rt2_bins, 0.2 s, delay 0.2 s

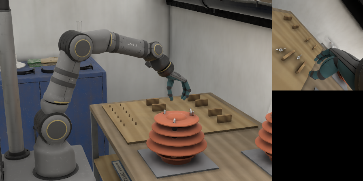R 544 146 144, 0 0 -100, 100 1 0, 34, tips 13 16 104, 20 62 106, 5 63 105. Base. Camera -31 -1295 628, 26 92 -28, 96 -28 -1

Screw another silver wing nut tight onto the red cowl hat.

0 132 151 117 127 128 157 147 128 128 128 128 128 128 128 128 128 128 128 128
